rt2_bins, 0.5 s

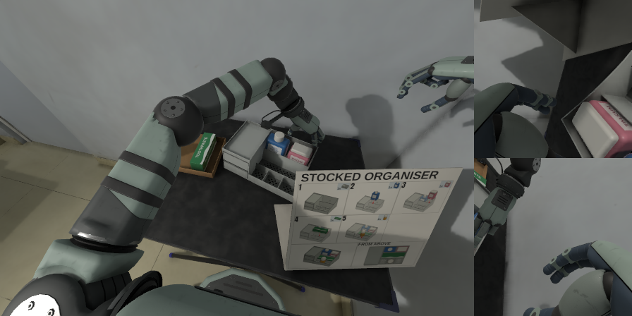R 555 -292 1091, 25 8 -97, 61 77 21, 40, tips 12 13 105, 20 66 106, 6 65 105, -8 34 55. L 582 -100 904, 30 -10 -95, 29 96 -1, 75, tips 12 3 105, 20 -85 106, 6 -85 106, -8 -36 48. Base. Head 13 51. Camera 128 14 1322, 61 14 -78, 22 -97 0

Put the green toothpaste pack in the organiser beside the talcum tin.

0 128 128 128 128 128 128 127 128 128 128 128 128 128 128 128 128 128 128 128 122 212 139 135 153 145 17 128 129 128 127 129 128 128 128 128 128 129 132 128 128 128 128 128
